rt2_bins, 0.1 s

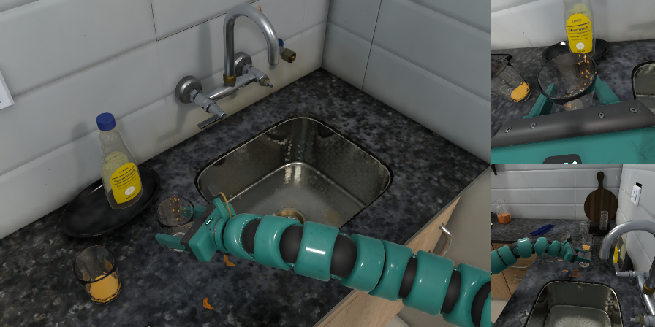R 817 -453 65, 81 -40 -42, -44 -90 1, 69. Camera 638 101 806, 5 -70 -71, -100 -7 0

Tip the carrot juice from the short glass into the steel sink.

0 129 128 125 128 128 128 118
